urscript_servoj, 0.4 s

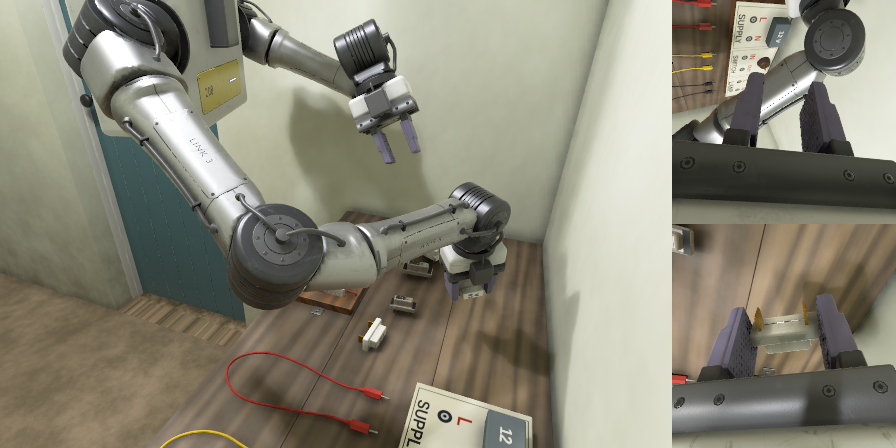R joints 48 33 -59 82 62 -76 114, 578 -183 117, 10 24 -97, 96 24 16, 51. L joints 66 0 -70 107 43 -92 -6, 441 -163 357, 41 -40 -82, 89 -4 46, 33. Torso joints 457. Base. Camera 422 -806 570, -12 87 -48, 99 13 -1
servoj([0.8309, 0.5709, -1.0293, 1.4389, 1.0828, -1.3293, 1.9903]) # right
rq_move(116) # right
servoj([1.1504, 0.0045, -1.2222, 1.8753, 0.7536, -1.6119, -0.1100]) # left
rq_move(165) # left
set_torso([0.457])
set_base([0.000, 0.000, 0.0000])

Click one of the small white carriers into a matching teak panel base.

servoj([0.8320, 0.7004, -1.0441, 1.6343, 1.1647, -1.2677, 1.5874]) # right
rq_move(144) # right
servoj([1.2821, 0.0042, -1.3453, 1.9093, 0.7609, -1.5616, -0.4404]) # left
set_torso([0.455])
set_base([0.000, 0.000, -0.0002])
